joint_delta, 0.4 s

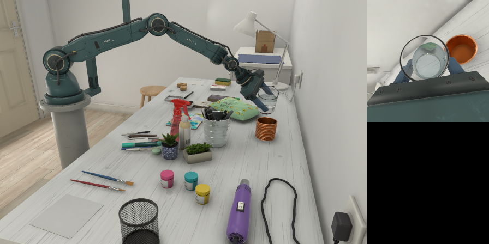R joints -25 67 56 8 11 44, 723 300 878, 70 17 -69, -22 -87 -44, 75. Camera 701 -831 1246, -26 88 -39, 96 28 0

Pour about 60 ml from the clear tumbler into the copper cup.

R559487575351385593490
